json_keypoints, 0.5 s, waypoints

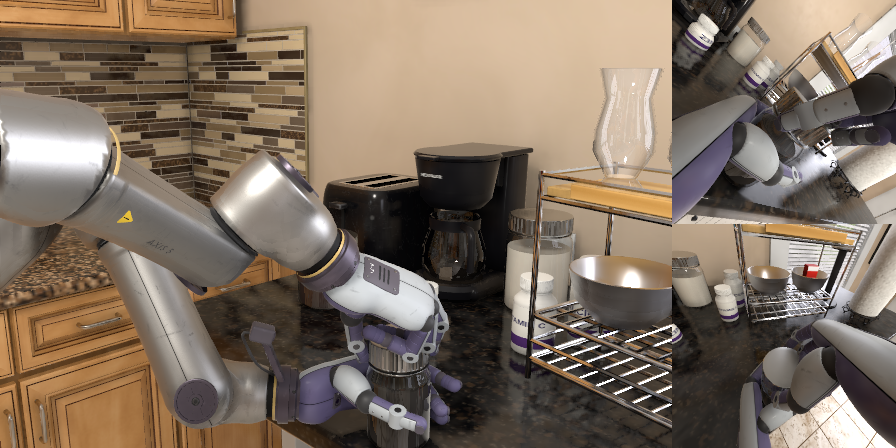R 591 -42 111, 21 40 -89, 86 -51 -2, 30, tips 11 20 136, 26 95 138, 5 39 88, -11 28 71. L 617 -79 55, 49 -87 -9, -87 -49 -1, 50, tips 15 -14 139, 26 -93 140, 5 -69 139, -15 -84 133. Camera 253 -624 413, 41 88 -23, 91 -42 0
{"right": {"points": [565.3, -90.5, 217.6, 569.5, -29.5, 111.3, 612.7, -55.0, 110.2], "thumb": [10.8, 19.9, 136.1], "index": [26.4, 94.7, 138.5], "middle": [5.5, 38.6, 87.9], "ring": [-11.0, 27.7, 70.7]}, "left": {"points": [558.4, 25.3, 65.5, 586.6, -96.1, 54.3, 648.0, -61.4, 55.3], "thumb": [15.3, -13.9, 138.8], "index": [26.3, -93.1, 139.7], "middle": [5.5, -68.6, 138.6], "ring": [-14.8, -84.1, 133.5]}}

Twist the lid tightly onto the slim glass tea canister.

{"right": {"points": [558.9, -86.9, 191.7, 573.7, -29.6, 85.9, 601.2, -51.6, 83.7], "thumb": [18.7, 48.5, 129.7], "index": [23.5, 64.3, 134.3], "middle": [5.5, 35.2, 84.5], "ring": [-10.9, 27.4, 71.1]}, "left": {"points": [559.0, 28.1, 64.8, 595.1, -89.0, 52.6, 642.9, -61.2, 52.9], "thumb": [16.4, -24.8, 139.0], "index": [27.5, -90.0, 140.4], "middle": [5.5, -59.6, 134.1], "ring": [-14.5, -84.7, 133.5]}}
